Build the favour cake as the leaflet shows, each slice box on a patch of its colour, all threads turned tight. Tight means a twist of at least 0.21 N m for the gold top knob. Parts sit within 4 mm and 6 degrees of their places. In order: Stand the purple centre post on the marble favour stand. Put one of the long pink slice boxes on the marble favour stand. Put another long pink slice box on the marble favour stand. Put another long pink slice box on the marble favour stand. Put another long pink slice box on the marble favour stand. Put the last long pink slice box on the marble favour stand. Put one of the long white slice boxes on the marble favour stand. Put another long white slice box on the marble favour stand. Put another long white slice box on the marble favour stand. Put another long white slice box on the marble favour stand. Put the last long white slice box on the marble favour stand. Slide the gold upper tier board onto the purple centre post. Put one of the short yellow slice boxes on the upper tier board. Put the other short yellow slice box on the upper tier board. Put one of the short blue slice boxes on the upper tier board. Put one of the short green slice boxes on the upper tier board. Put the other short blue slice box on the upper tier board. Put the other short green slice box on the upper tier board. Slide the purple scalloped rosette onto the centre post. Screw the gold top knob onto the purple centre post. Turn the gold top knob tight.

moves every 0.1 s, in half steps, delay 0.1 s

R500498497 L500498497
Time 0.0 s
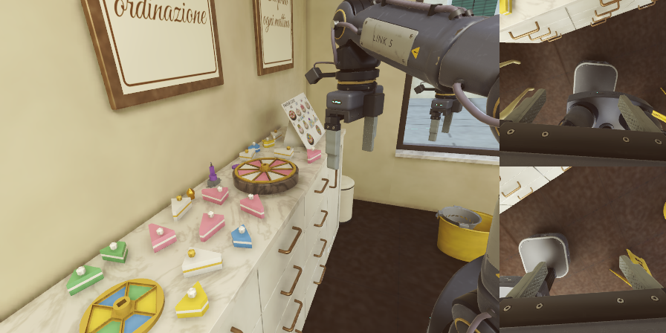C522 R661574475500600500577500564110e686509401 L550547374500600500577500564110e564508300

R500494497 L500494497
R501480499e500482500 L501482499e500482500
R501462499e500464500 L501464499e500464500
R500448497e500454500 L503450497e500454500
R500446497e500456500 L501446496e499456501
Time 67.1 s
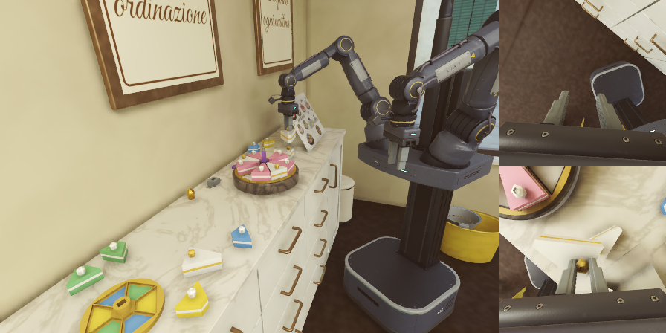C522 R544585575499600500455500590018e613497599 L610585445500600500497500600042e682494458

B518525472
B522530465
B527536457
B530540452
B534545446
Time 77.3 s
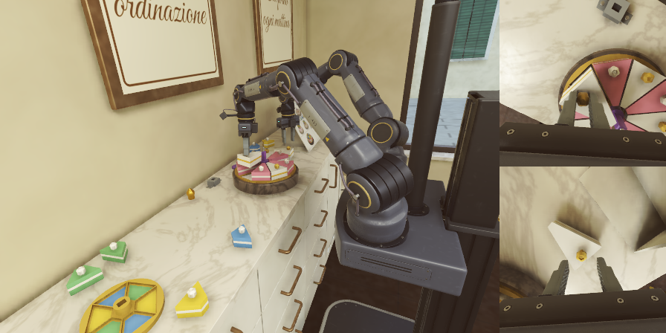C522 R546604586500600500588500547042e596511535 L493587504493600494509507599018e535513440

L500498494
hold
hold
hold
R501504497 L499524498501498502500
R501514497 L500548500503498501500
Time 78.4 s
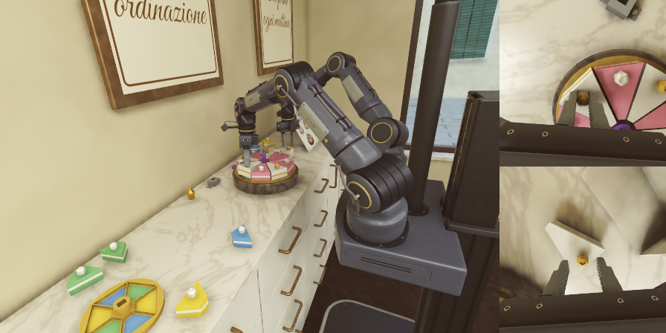C522 R545610586500600500588500547042e594513537 L493599504493600494509506599018e533515442

R501514497 L498512494511500489500
R501508497e502510510 L497508493510500492500
R501504497500500500472 L500504494505500496517
R501502497 L501502497
R501502497
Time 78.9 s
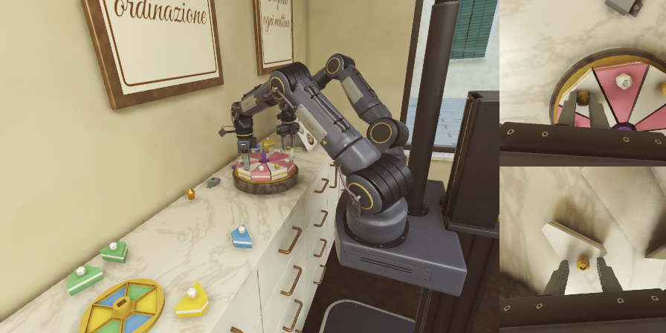C522 R545613586500600500588500547042e594515538 L493602503499600500509500600018e530515439

hold
hold
hold
hold
R499498498500500500496
hold
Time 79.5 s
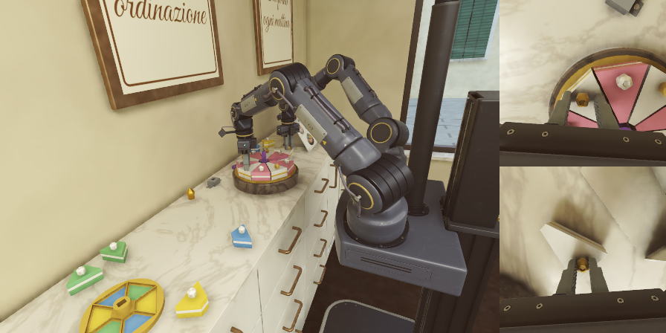C522 R545614586500600500588500547018e594515538 L493602504499600500509500600035e530516439

hold
hold
R499478487500498500500 L498478490
R498458475500494500500 L492460475500502500500
R494436444501486497500 L473458440502508499500
R489426416498480496500 L454474404500512500525
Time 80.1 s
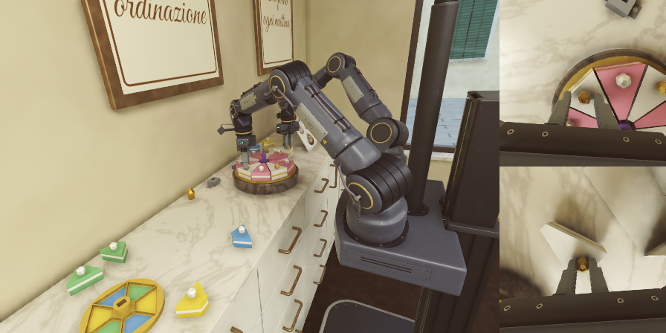C522 R545610584500600500587500548018e595513537 L492598502499600500509500600035e530514437

R485416394498476496500 L440490380500516500500
R485418389498474496500 L443506376500516500500
R486420387498472496500 L440514375500516500500
R485424385498472494500 L439516374500516500500
R482442378500470494500 L439516374500516500500
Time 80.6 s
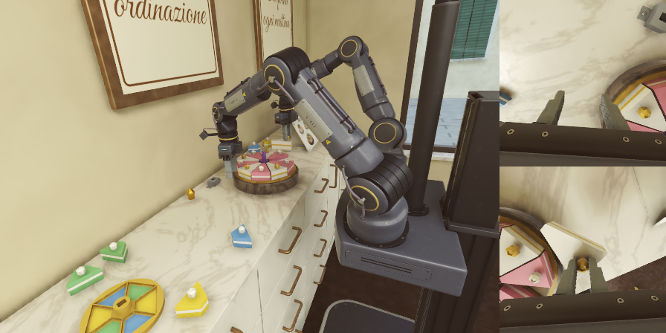C522 R541590559503600500575498566018e602500523 L478597474499600501522499598060e525506418

R482466371500468494500 L439516372499516498500
R485496385500472496500 L439516374500516500500
R488514408498478496500 L440516375498516501500
R493522436499484498500 L440514375498516501500
R495520461499490498500 L441514377500516500500
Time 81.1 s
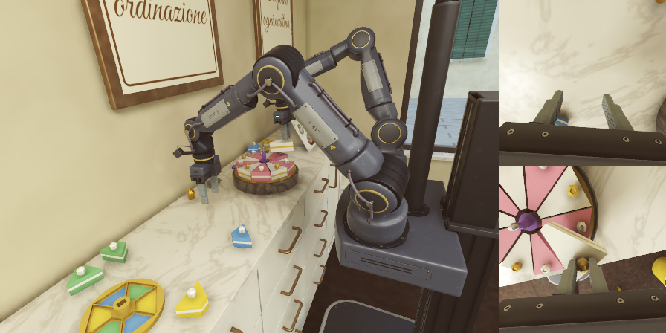C522 R537584530508600501556495582018e604495516 L461601441500600501536499593060e519506401

R499512481 L439516374500516500500
L439516374500516500500
L441516377498516501500
L440514375498516501500
L442516379500516500500
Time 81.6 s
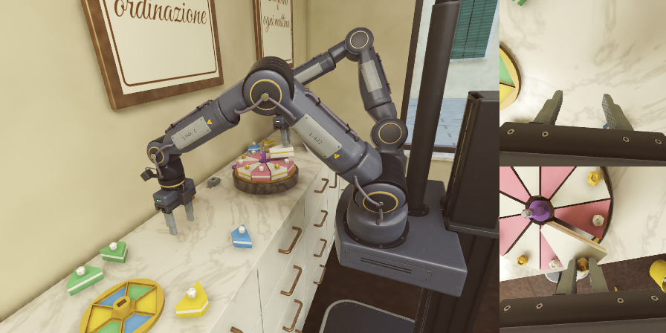C522 R536587525508600501553494585018e602495515 L445605409500600501549499587060e512511387

L441516377500516500500
L440516375500516500500
L442514379499516503500
L450514393499514503500
L456510408498512501500
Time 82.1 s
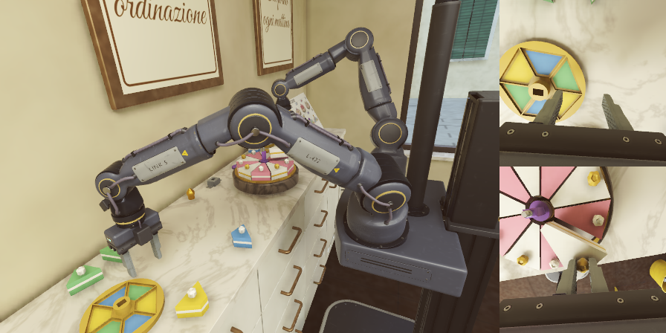C522 R536587525508600501553494585018e602495515 L429610377501600501561499579060e503525376

L468508433500508500500
L480504456501506502500
L492500480
L500498494498500501500
hold
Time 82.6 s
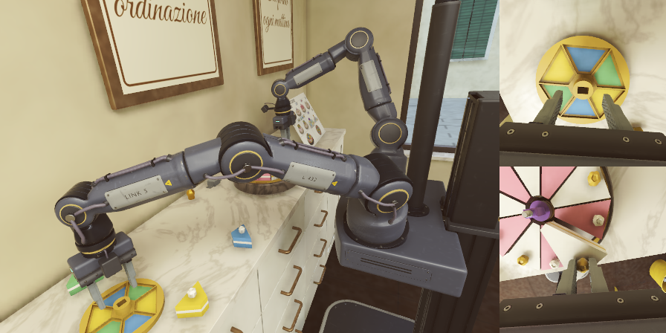C522 R536587524508600501553494585018e602495515 L422612361500600501567499574060e498537370

L503498503
hold
hold
L503496503
R505500502 L504496505
R506500504
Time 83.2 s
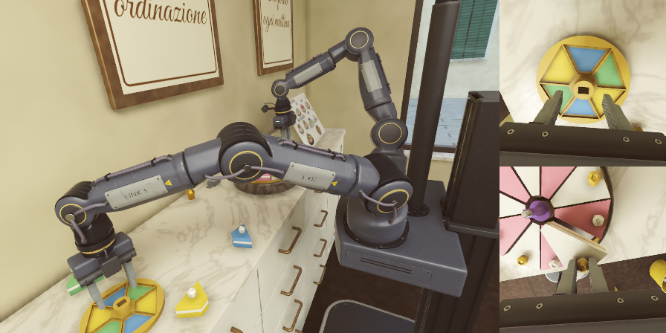C522 R536587525508600501553494585018e602495515 L422612361501600500567499575060e498537371

hold
hold
L503498501
R502506499 L503500501
R502528499 L503508501
R502548499501498502500 L503516501
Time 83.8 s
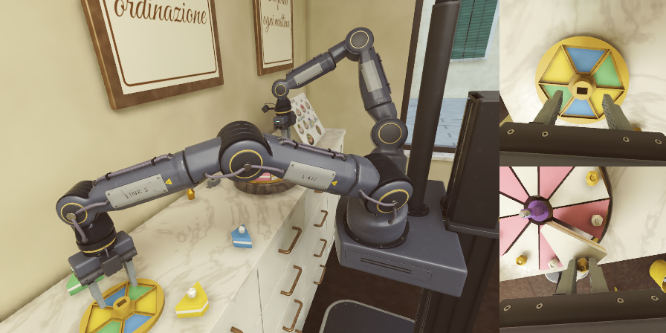C522 R536587525508600501553494585018e602495515 L422612362500600500567499575060e498537371

R500554500 L503522501
R502546499 L503524501501500502500
R500532500 L502526499
R498516501500500504500 L502522499
R503512501498500512500 L503518501
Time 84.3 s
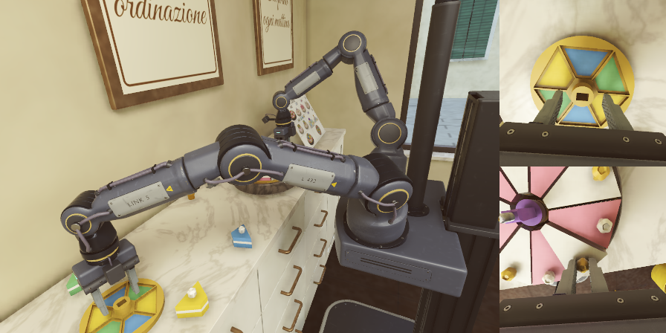C522 R536599525508600502552494585018e597498517 L422618362500600501567500575060e497539370

R507510501498500516500 L503512501
R507508501498500512500 L503506501
R504504500498500505517 L502504499498500501469
hold
L503502501
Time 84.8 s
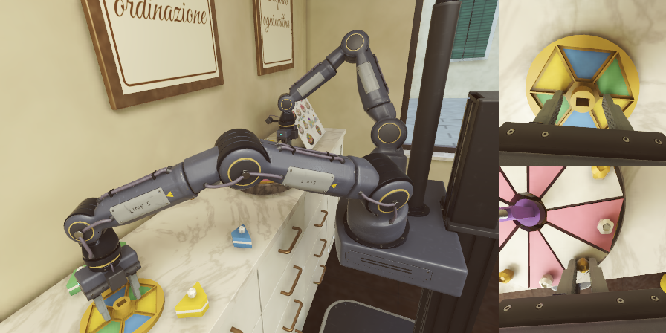C522 R536601525499600500552500585018e601497518 L421622361500600500567500575060e497540370

hold
hold
R503500501
hold
hold
hold
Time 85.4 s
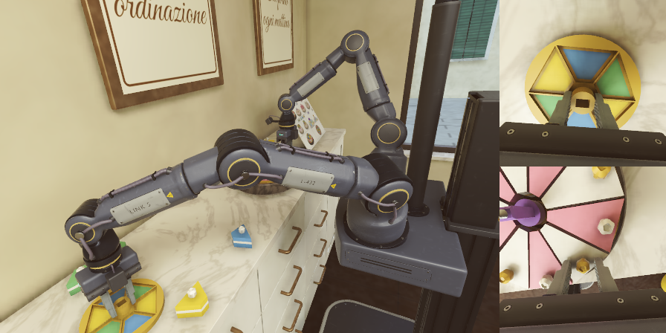C522 R536602525499600500552500585035e601497518 L421622361500600500567500575033e497541370

R502478506501502502500 L510480513
R501460517502506504500 L521464530
R493460557506514508500 L538456562501498502500
R486472599509526511507 L554460590500496500500
R481486627512532514500 L563462610500496500500
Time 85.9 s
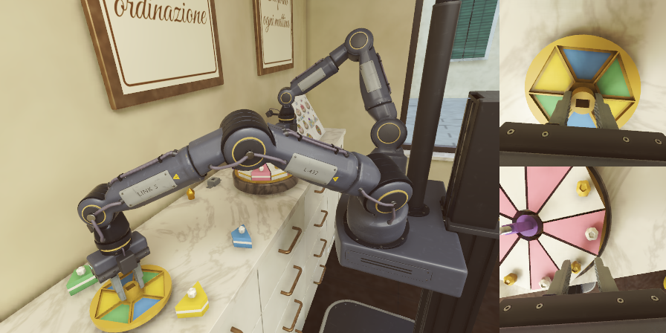C522 R535595532495600503558500582035e604496517 L427616370499600500566501575033e500532372

R479498638513536516500 L568464617499496498500
R482508639515536515500 L567466615501494497500
R482512639517536515500 L567466615502494499500
R480514640521536513500 L567466615500496500500
R480516640521536513500 L567464615500496500500
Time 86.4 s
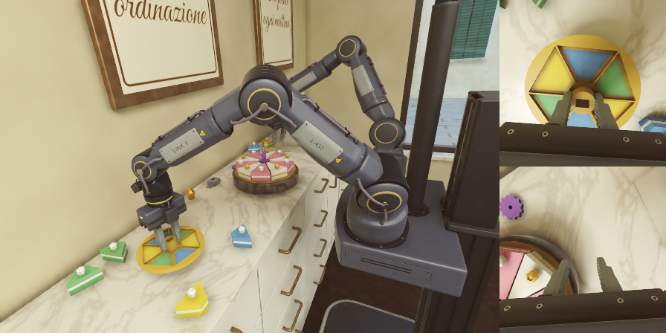C522 R529596568486597518581500559042e599501523 L443608400499600500562501578033e511514382

R482516641521536513500 L567466615502494499500
R483516643522536511500 L568466617
R482516641523536508500e442562539 L568466617499496498500
R482516639523536508500e441574540 L567466615499494498500
R484516641525538507500e437588541 L568466619500494500500
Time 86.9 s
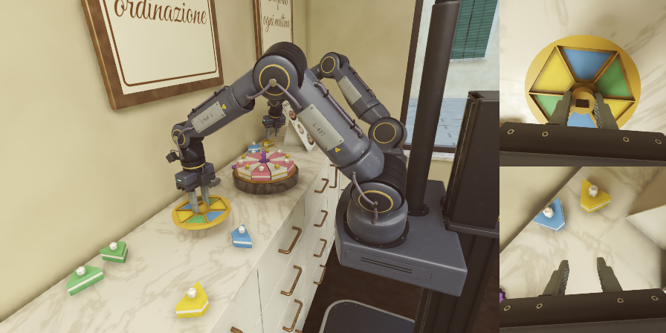C522 R524600605488591540595500530042e586513532 L460599431499600500559501581033e519505393

R486514633524536505500e438602538 L567466615502496499500
R487510620521530504500e442610537 L569466616502496499500
R490510601519526503500e450618536 L567466615500494500500
R491506568513518501500 L565466612500494500500
R495504545509512501500 L568466617
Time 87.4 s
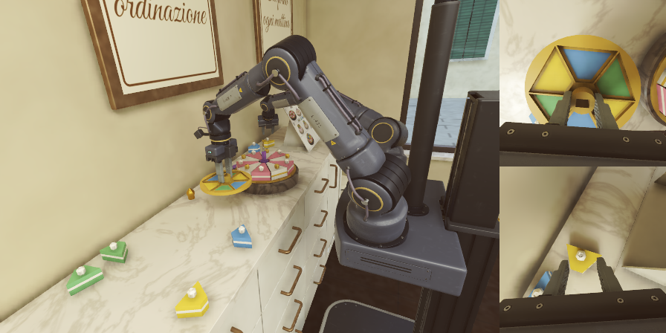C522 R521604635498582557600500503042e573538542 L477591461499600500555501584033e526501405

R498500520507506501500 L567468615502496499500
R500498504 L566468613500494500500
L567466615
R501498497500500500500 L568468617502496499500
L567474615502496499500
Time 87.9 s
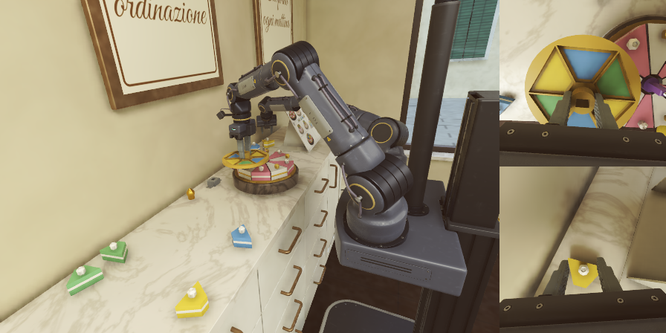C522 R520604640500580559600500499042e570549544 L494582491500600499551501586033e531504423

L566482613501494502500
L558494599
L549502583502496499500
R502496495 L535504559
L525504540
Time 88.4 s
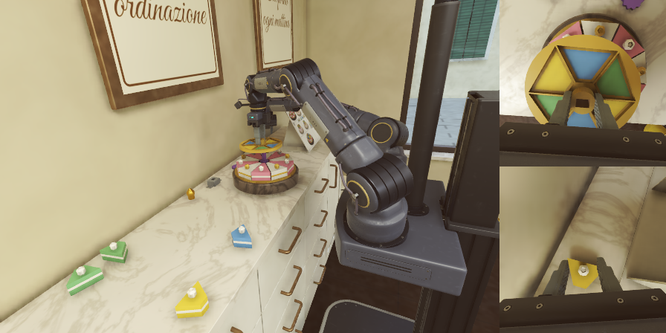C522 R520605640500581559600500499042e570549544 L509580518500600500548500588033e537514443

L514502518
hold
hold
hold
hold
L500498496
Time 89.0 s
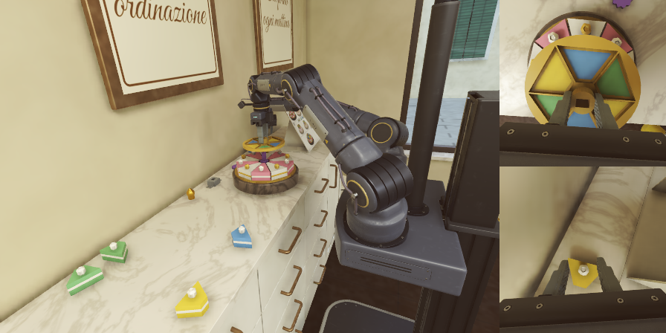C522 R520604640500581559600500499042e570549544 L511581522500600500548500588033e539518448

R501496493 L499498492
R501496491
L500498494
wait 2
R502506495 L501508497501498502500
R502514495 L501516497
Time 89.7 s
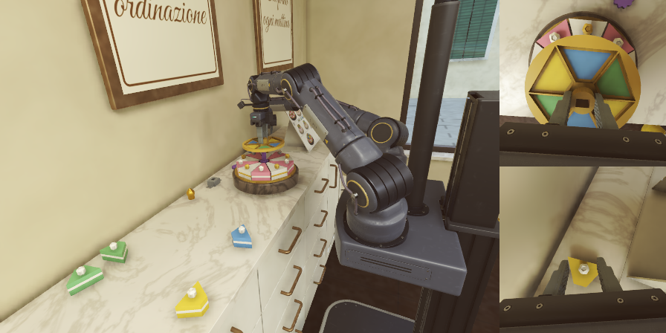C522 R520604639500581559600500499042e570548544 L511581521500600500548500588033e539517447

R502520495 L501524497
R503524497 L499526498
R503524497 L500528496
R503522497 L500526496
R502518495500498500500 L500530496
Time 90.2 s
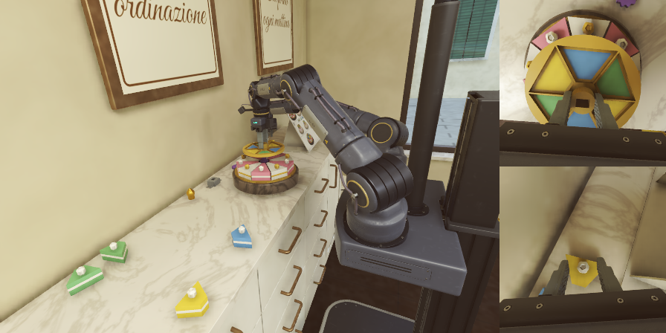C522 R520610639500581559600500499042e569550544 L511587521499600500547500588033e538518448

R502514495 L501538497
R500508496 L501540497
R501504497500500500472 L501534497
L500522496500498500500
R502500495 L500514496
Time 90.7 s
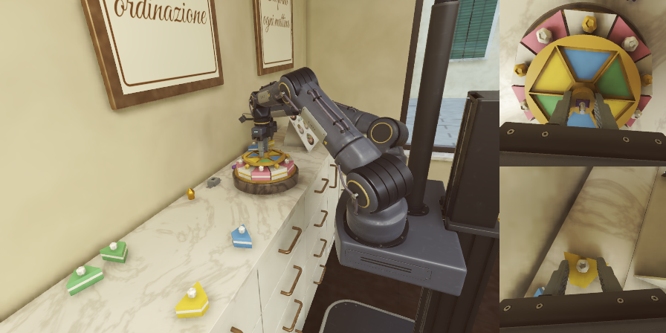C522 R520614639500581559600500500042e569551544 L511597522499600500547500588033e537520449

L501506497
hold
hold
hold
hold
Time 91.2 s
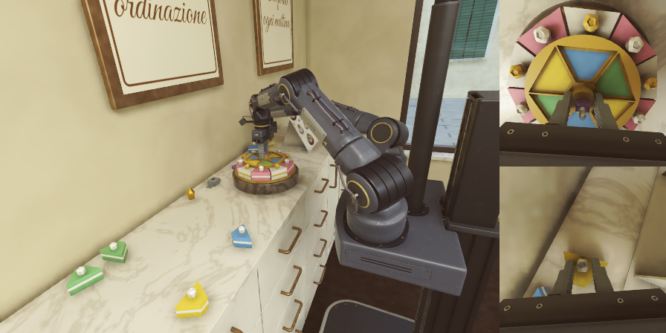C522 R520614639500581559600500500019e569551544 L511599521499600500546500589033e537521449

hold
L501500497500500500517
hold
hold
hold
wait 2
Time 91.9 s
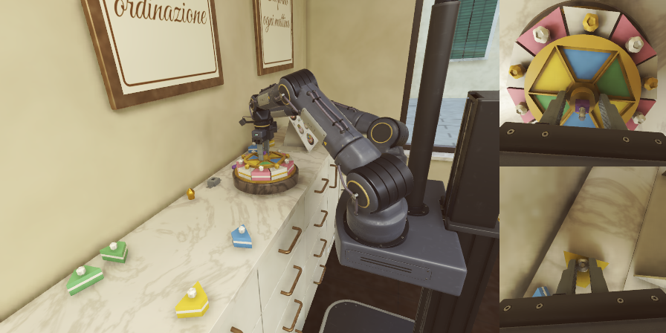C522 R520614639500581559600500500018e569551544 L511599522499600500546501589050e537521450

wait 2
R499480487500494500500 L502476495
R496462476502488499500 L500452489
R492444454502474499500 L495434472501496502500
R488444434502462499500 L487432453500492500500
R482440414502452499500 L481440432500488500492
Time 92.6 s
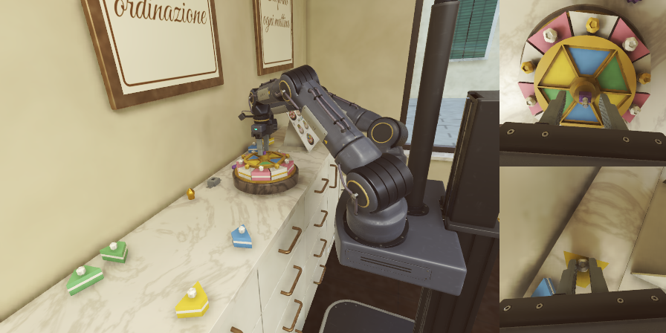C522 R519609635495580559600500509018e571540542 L510591520499600500545501589050e538517447

R477440392502440499500 L472470401500482500500
R473442377500430500500 L464500374500478500500
R473448366501424502500 L461514363500476500500e482450404
R472456362503422501500 L461516363500474500500
R472460358503420501500 L462518364500474500500
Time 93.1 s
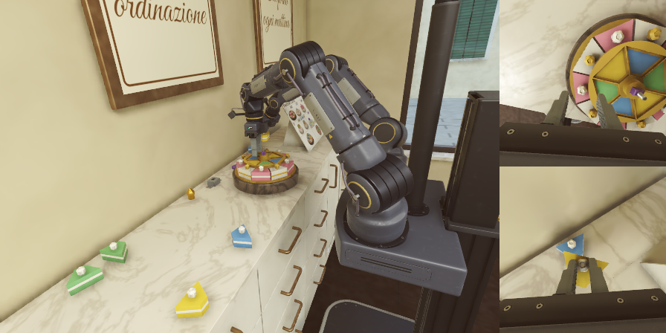C522 R513594608464579550580499560018e588513533 L503585494499600500530500595042e536503426

R474462357501418502500 L461518363500474500500
R475462359501420502500 L462518366500476500500
R476460356502420504500 L459520363499476498500
R476460358500422504500 L461520367499476498500
R479462355499420503500e535526533 L460520365500474500500
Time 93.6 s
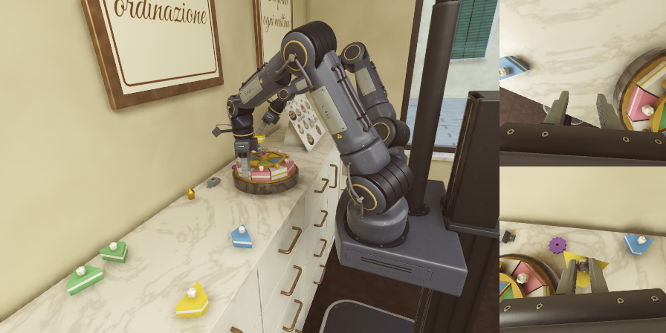C522 R506584571439577516522497598018e609507535 L492591459499600500508500600042e536495404

R482462356499420503500e516532534 L462518366500476500500
R485462359499420503500 L462518366498476501500
R485462359497420503500 L462518366498476501500
R487470363497424503500 L462520364500474500500
R492492385497436503500 L461518367500476500500
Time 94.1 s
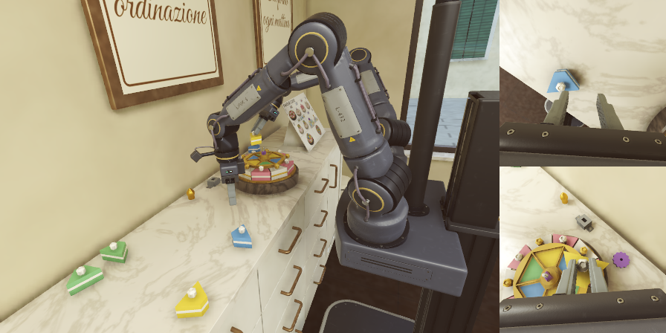C522 R501574534441576472453496588018e612513542 L482596424499600500486500599042e537494388

R493510410496448502500 L462518366500476500500
R497518441496464502500 L463518368498476501500
R498516464498480501500 L461518367498474501500
R502510484500492500500 L462518364500476500500
L464518370500476500500
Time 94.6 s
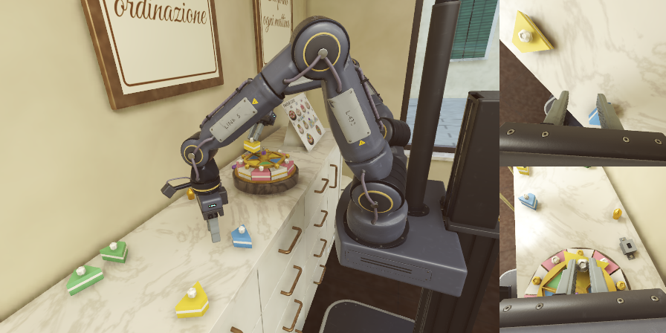C522 R499576514456574449422497562018e603521546 L471601390500600500464500593042e534496380

L470516389500480500500
L474512409498482501500
L482508434499488503500
L490504461499492503500
L497502482
